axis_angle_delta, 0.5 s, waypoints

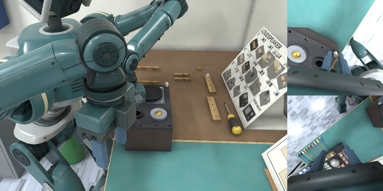R 382 -312 309, 0 1 -100, 5 100 1, 56. L 279 -43 137, 0 0 -100, -82 -58 0, 21. Base. Camera 559 -591 656, -31 76 -57, 93 38 0

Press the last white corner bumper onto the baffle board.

right position: 0.0 0.0 0.0
left position: 2.5 8.4 2.3; rotation: -0.02 -0.01 1.00 9.0; gripper: 2.9
base: 0.0 0.0 0.0
